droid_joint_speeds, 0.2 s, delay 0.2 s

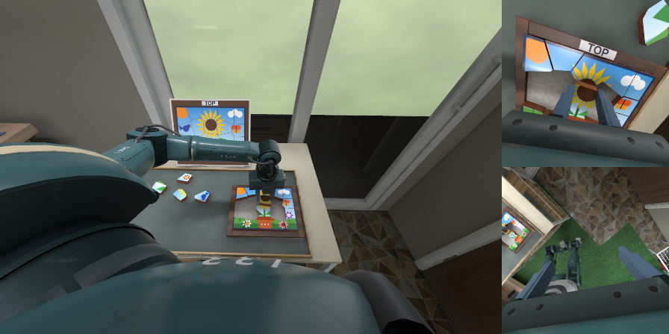R joints -9 132 34 100 -45 100 -150, 362 -316 1281, 0 0 -100, 0 -100 0, 110. L joints 58 43 -79 98 -115 81 89, 440 198 829, 0 0 -100, 57 -82 0, 37. Torso joints 439. Base. Head 32 46. Camera 98 43 1368, 59 37 -72, 53 -85 0

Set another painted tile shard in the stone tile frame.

[0.00, 0.00, 0.00, 0.00, 0.00, 0.00, 0.00, 0.00, -0.04, 0.00, -0.02, -0.03, -0.03, -0.05, -0.02, 0.75, 0.000, 0.000, 0.000, 0.00, 0.00, 0.00]
